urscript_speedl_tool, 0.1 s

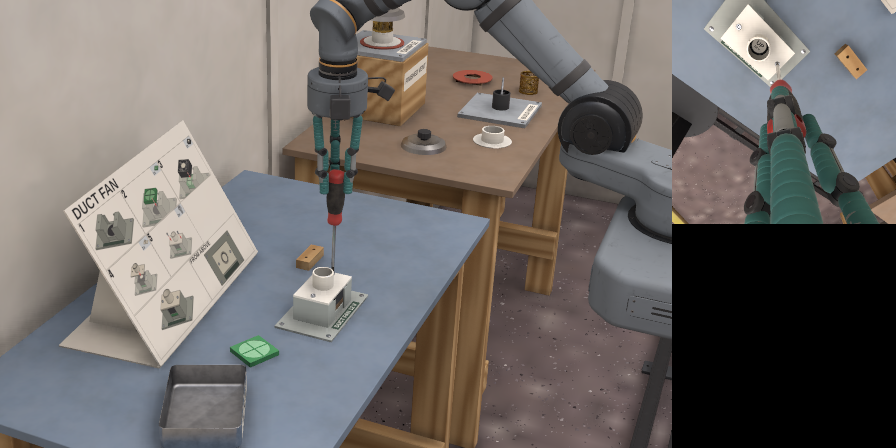R 12 732 1600, 0 100 1, -90 0 44, 31. Base. Camera 1792, 1 45 89, 100 -2 0

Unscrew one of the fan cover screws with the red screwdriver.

speedl(in_tool([-0.010, 0.008, 0.000, -0.02, 0.07, -2.18]), a=5)
rq_move(255)
set_base([0.000, 0.000, 0.00])
